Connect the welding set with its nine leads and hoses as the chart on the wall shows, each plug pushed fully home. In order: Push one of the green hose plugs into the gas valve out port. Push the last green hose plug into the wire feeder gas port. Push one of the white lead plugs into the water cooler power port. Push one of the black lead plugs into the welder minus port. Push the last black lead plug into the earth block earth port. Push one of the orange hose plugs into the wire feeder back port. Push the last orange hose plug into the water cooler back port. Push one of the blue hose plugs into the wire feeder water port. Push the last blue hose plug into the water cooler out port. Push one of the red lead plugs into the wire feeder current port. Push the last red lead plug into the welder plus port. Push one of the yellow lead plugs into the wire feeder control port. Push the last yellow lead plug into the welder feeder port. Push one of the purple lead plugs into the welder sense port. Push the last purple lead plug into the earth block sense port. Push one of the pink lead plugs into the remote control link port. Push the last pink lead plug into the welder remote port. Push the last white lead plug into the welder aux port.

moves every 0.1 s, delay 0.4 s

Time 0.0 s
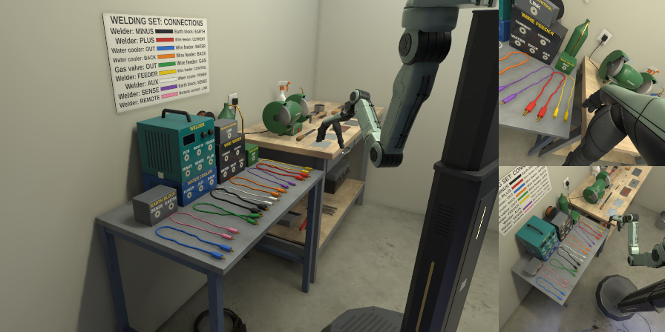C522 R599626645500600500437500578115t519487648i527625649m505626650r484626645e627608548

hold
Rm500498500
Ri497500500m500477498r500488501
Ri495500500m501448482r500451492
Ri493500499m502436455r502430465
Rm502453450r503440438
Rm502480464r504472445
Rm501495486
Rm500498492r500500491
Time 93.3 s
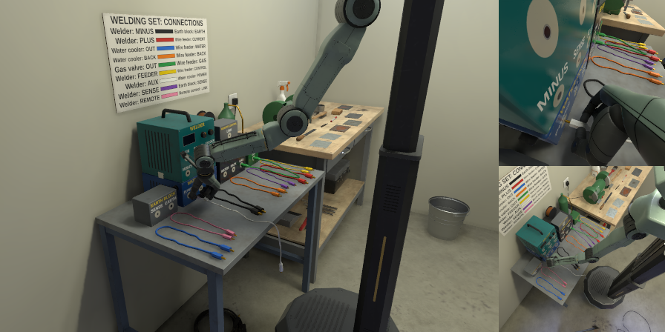C522 R444664568453588501555529578002t523540628i525568630m508554576r486552568e537574544

Rt502513495i502488493
Rt502515494i502486492
Rt503517492i503484490
Rt504519491i504482489
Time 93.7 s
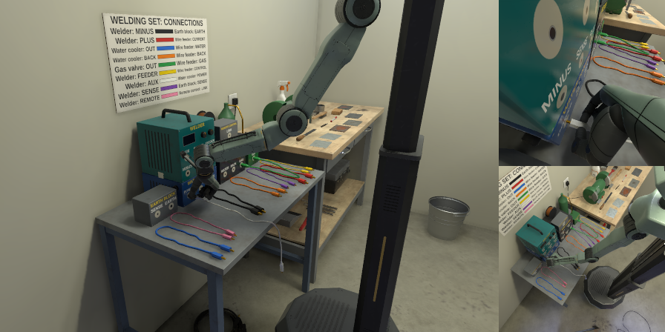C522 R443664569452588501555529578002t523540628i525568630m508554576r486552568e536574544

Rt504522489i504480487
Rt504523488
hold
Rt504522488i504479486
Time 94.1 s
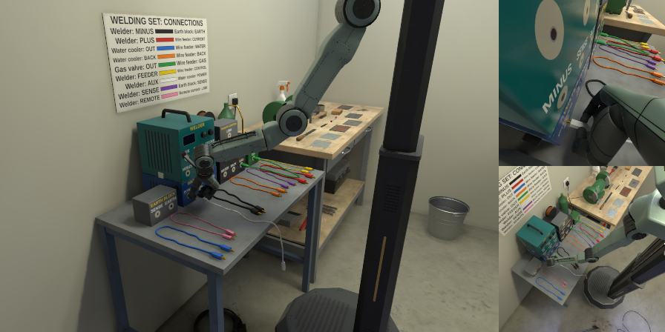C522 R443664569452588501555529578002t523540628i525568630m508554576r486552568e536574544

hold
hold
hold
hold
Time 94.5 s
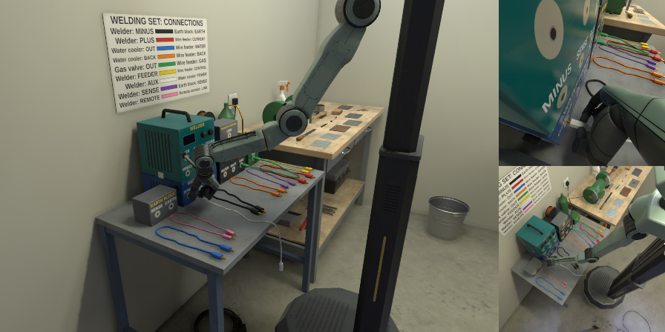C522 R443664569452588501555529578001t523541628i525568630m508554576r486552568e536574544

hold
hold
hold
R499500500500499500500
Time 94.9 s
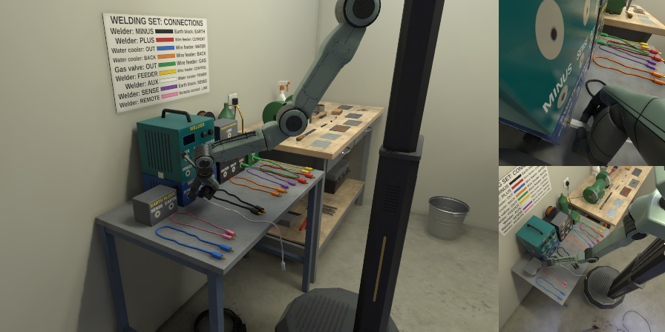C522 R443664569452588501555529578001t523540628i525568630m508554576r486552568e536574544

R497500501501496501500
R494499503501494501500
R491498503500496501500
R488498502500498501500
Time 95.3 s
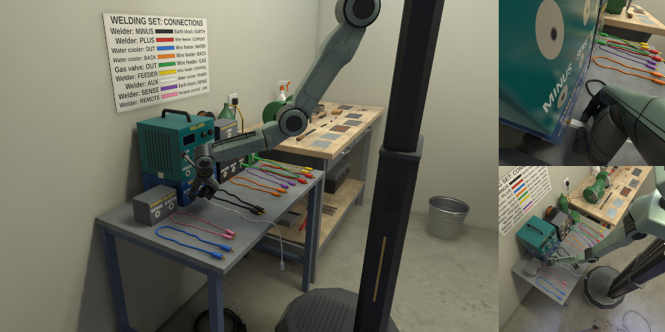C522 R443664569452588500554529579001t523541628i525568630m508554576r486552568e536574544

R488498501
R488497500
R488497501t503522488
R491499502
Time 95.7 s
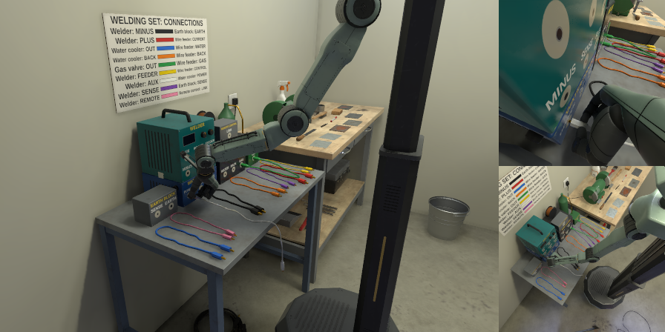C522 R442664569451587499549529582001t523541627i525568630m508554576r486552568e537574544

R493499502
R494499503
R496500502
R499500501
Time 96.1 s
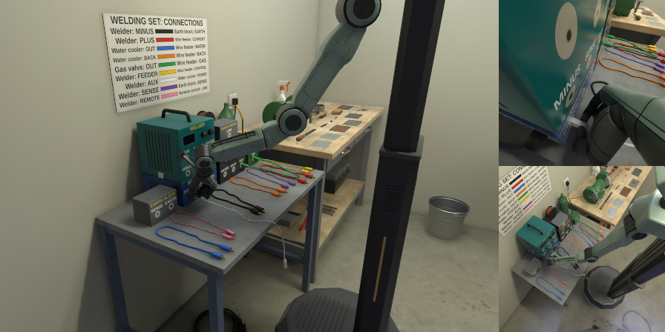C522 R440664570451587499549529582001t523541627i524569630m508554576r486552568e535574545

hold
hold
hold
hold
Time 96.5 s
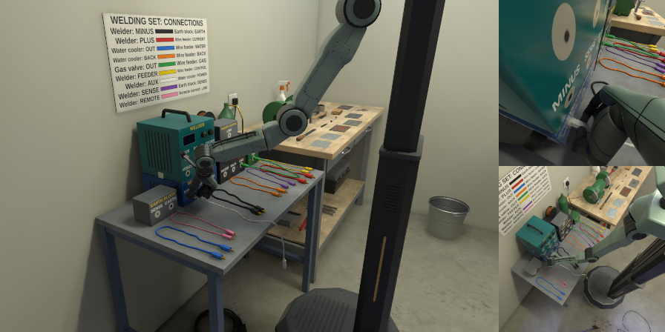C522 R441664570451587499549529582001t523541628i524568630m508554576r486552568e537574545

hold
hold
hold
R499500500
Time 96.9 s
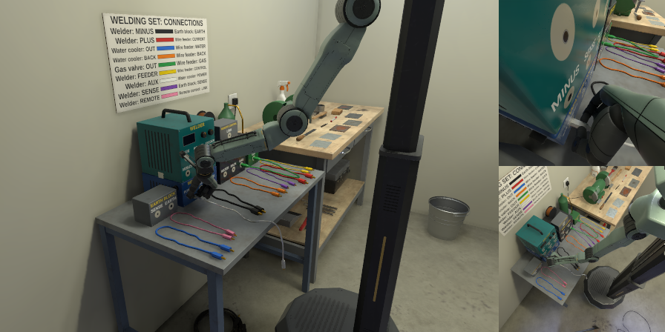C522 R441664570451587499549529582001t523541628i525568630m508554576r486552568e537574545

R500500500
R501500499
hold
R502501499
hold
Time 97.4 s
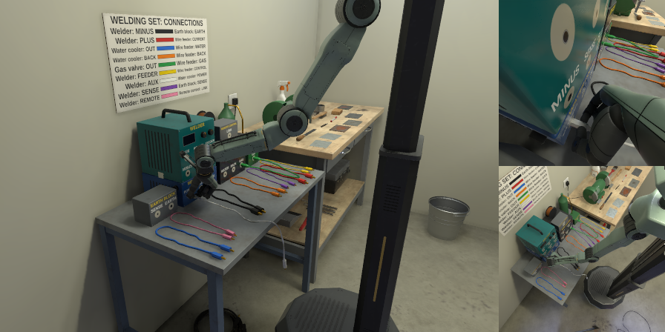C522 R441664570451587499549529582001t523541628i524568630m508554576r486552568e537574545

hold
hold
hold
Rt500511495i502488494
